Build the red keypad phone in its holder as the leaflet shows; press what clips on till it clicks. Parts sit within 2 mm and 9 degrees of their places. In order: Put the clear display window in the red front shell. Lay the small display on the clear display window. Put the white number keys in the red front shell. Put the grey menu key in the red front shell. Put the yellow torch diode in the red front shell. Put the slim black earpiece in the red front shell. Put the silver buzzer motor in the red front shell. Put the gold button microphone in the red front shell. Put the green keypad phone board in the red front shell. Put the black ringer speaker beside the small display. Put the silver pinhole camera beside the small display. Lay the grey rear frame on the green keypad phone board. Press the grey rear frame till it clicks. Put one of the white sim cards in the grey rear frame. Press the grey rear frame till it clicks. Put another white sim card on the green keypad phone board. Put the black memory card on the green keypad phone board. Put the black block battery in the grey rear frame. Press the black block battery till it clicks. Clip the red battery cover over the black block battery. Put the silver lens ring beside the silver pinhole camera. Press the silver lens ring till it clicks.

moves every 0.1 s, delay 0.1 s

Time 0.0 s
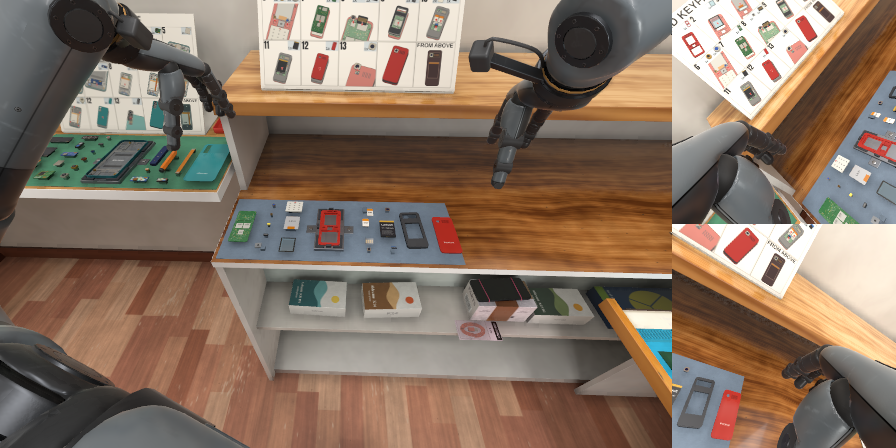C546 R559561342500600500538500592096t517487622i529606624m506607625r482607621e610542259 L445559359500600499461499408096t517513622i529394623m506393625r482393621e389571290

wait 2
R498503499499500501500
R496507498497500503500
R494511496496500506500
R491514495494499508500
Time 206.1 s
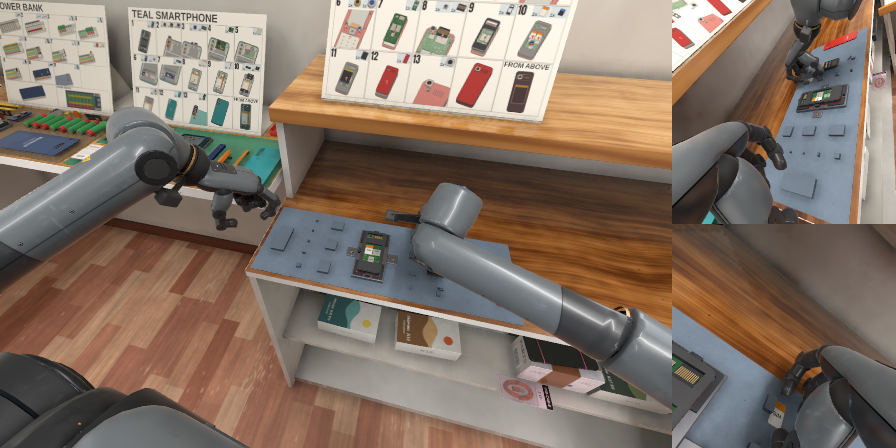C546 R547627358499600500531500595019t517521607i526571609m506544575r487540567e598583263 L457602348499600499414499448025t517482608i527425609m506456575r487460567e382575271

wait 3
R500501500
hold
hold
R500501500
Rt500505500i500495500
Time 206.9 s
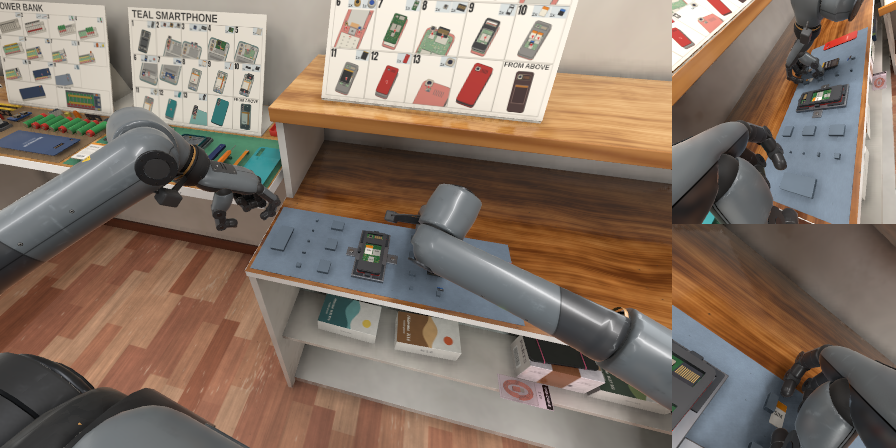C546 R547628358499600500531500595019t517521607i526571609m506544575r487540567e598583263 L457602348499600499414499448025t517482608i527425609m506456575r487460567e382575271

hold
Ri500495500
Ri500495500
Rt500501500i500495500
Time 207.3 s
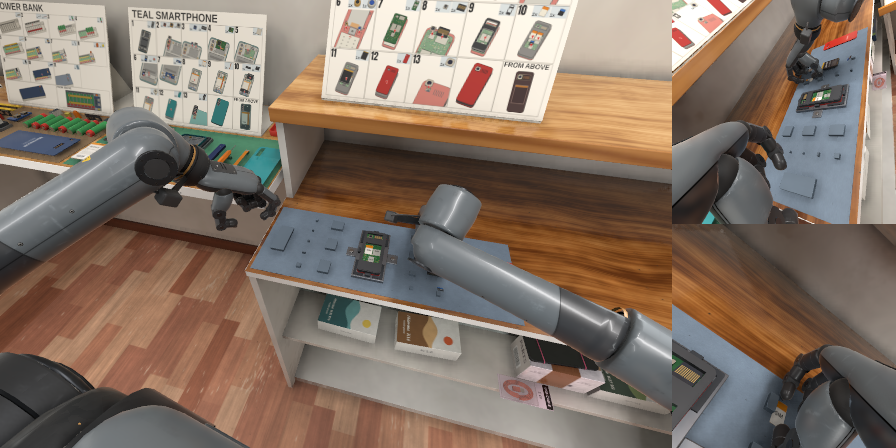C546 R547628359499600500531500595012t517526607i526566609m506544575r487540567e598583263 L457602348499600499414499448025t517482608i527425609m506456575r487460567e382575271

Rt500502500i500495500
Rt500503500i500495500
Rt500500499i500499500
Rt500501499i500498499m500500498r500500498
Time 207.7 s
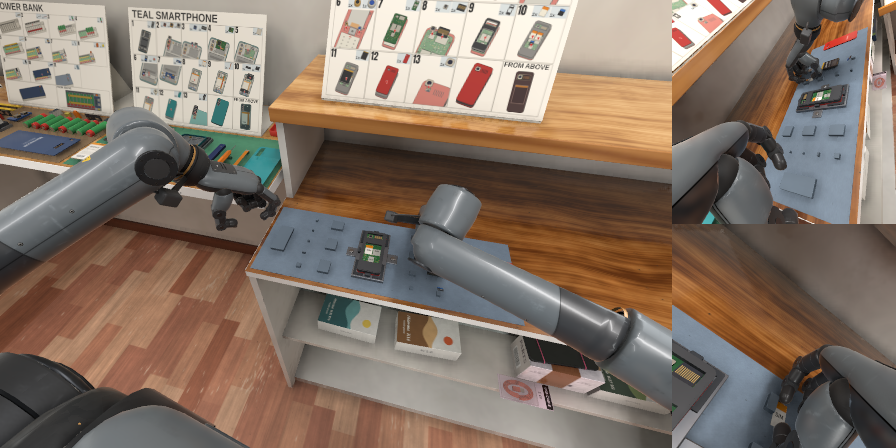C546 R547628359499600500531500595009t517527608i525562610m506544575r487540567e598583264 L457602348499600499414499448025t517482608i527425609m506456575r487460567e382575271

Rm500500497r500500497
Rt500503500i500497499
Rm500500497r500500497
Rm500500497r500501498
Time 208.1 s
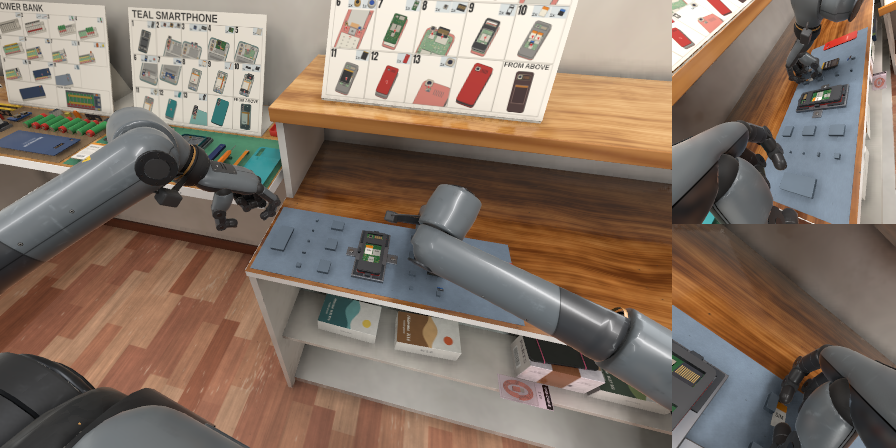C546 R547628359499600500530500595009t517527608i525562609m506544572r487540564e598583263 L457602348499600499414499448025t517482608i527425609m506456575r487460567e382575271

Rr500501498
hold
R501498500
R500494500
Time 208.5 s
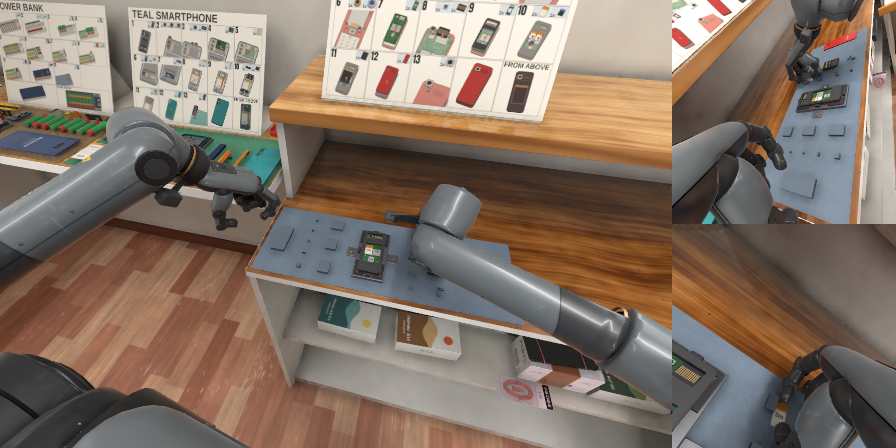C546 R547628358499600500531500595009t517527608i525562610m506544569r487541562e598583263 L457602348499600499414499448025t517482608i527425609m506456575r487460567e382575271

R500490500
R500488500
R503489498500500498500
R508491494499501494500
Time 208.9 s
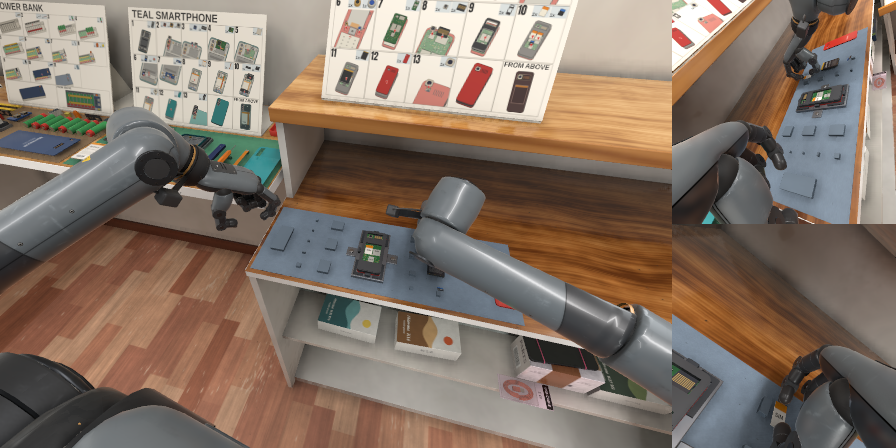C546 R547623358500600500530500595009t517527608i525562610m506544569r487541561e598582264 L457602348499600499414499448025t517482608i527425609m506456575r487460567e382575271

R515493490498502490500
R520495487498503487500
R523498485498503485500
R524501485497503485500
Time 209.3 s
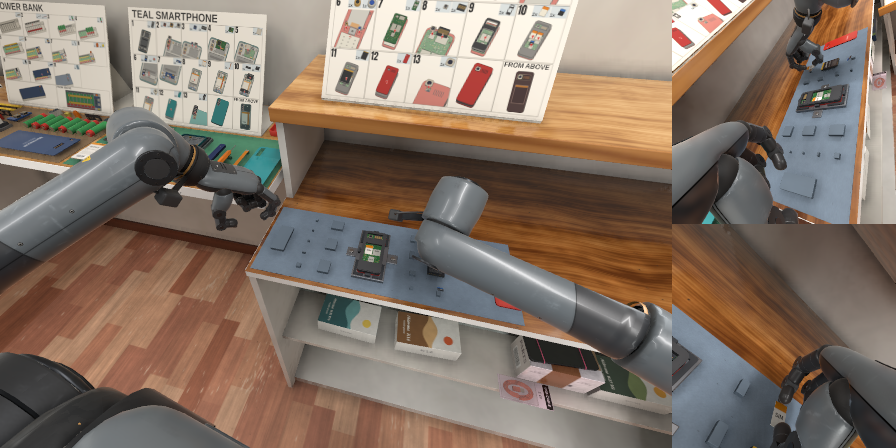C546 R556621353518598497534496594009t517527608i525562610m506544569r487541561e601579263 L457602348499600499414499448025t517482608i527425609m506456575r487460567e382575271

R521503486497503486500e505493499
R517505488498503488500e504494499
R512507493499502492500
R505511497
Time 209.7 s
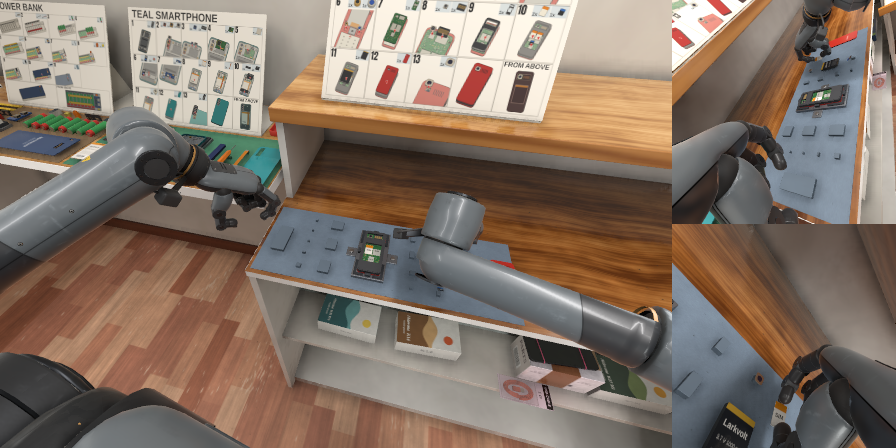C546 R564623348534594494537493593009t517527608i525562610m506544569r487541561e603577262 L457602348499600499414499448025t517482608i527425609m506456575r487460567e382575271

R501512499499500499500
R500509500
R500504500t501501499i500498499
Rt500499500i500499500
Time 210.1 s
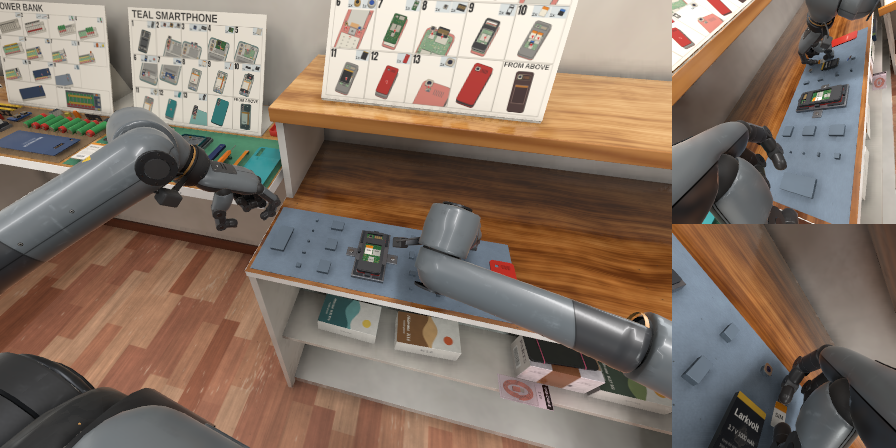C546 R564627348535593493536493593009t517527608i525562610m506544569r487541561e602579262 L457602348499600499414499448025t517482608i527425609m506456575r487460567e382575271

Ri500501500
R500500500t500498500i500502500
Rt500497500i501505500m500500501r500500501
Rt500494501i501508500m500500503r500499503
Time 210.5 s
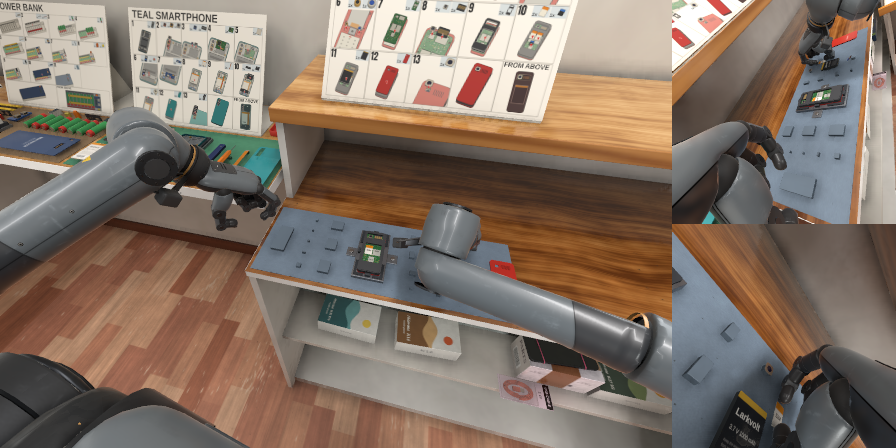C546 R564627348535593493536493593012t517525608i526564610m506544569r487541562e602579262 L457602348499600499414499448025t517482608i527425609m506456575r487460567e382575271

Rt500497500m500500504r500499504
Rm500500504
Rr500500502
Ri500500499
R500499500m500500501r500500501
